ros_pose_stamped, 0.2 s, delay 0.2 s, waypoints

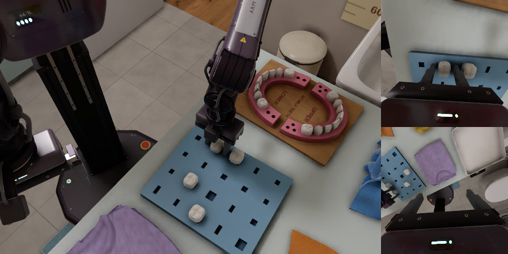R 488 -133 332, 1 1 -100, 1 -100 -1, 110. L 389 252 38, 0 0 -100, 90 45 0, 45. Base. Camera 788 -42 831, -50 27 -82, 49 87 -1
right_pose: {position: {x: 0.4876, y: -0.1331, z: 0.3316}, orientation: {x: -1.000, y: -0.003, z: -0.003, w: 0.003}}
right_gripper: {position: 0.1100}
left_pose: {position: {x: 0.3888, y: 0.2516, z: 0.0378}, orientation: {x: 0.527, y: 0.850, z: 0.001, w: 0.001}}
left_gripper: {position: 0.0449}
base: {forward: 0.0000, left: 0.0000, turn_left: 0.000}

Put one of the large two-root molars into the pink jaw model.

right_pose: {position: {x: 0.4876, y: -0.1338, z: 0.3318}, orientation: {x: -1.000, y: -0.002, z: -0.002, w: 0.002}}
left_pose: {position: {x: 0.3889, y: 0.2514, z: 0.0380}, orientation: {x: 0.528, y: 0.849, z: 0.001, w: 0.001}}
left_gripper: {position: 0.0049}
base: {forward: 0.0004, left: 0.0001, turn_left: 0.001}
